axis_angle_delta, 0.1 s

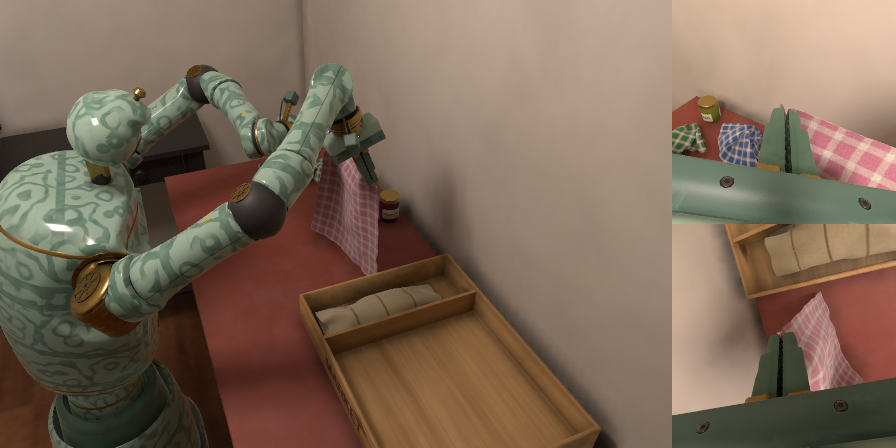R 642 -143 305, 35 -13 -93, -94 0 -35, 2. L 632 80 301, 87 41 -29, 38 -91 -14, 2. Base. Camera 239 -1020 906, 28 75 -60, 93 -36 -1

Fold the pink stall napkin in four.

right position: 0.6 -0.1 0.0; rotation: 0.81 -0.49 0.30 1.6; gripper: 0.3
left position: 0.7 -0.3 0.0; rotation: 0.28 0.23 0.93 9.7; gripper: 0.3
base: 0.0 0.0 0.0
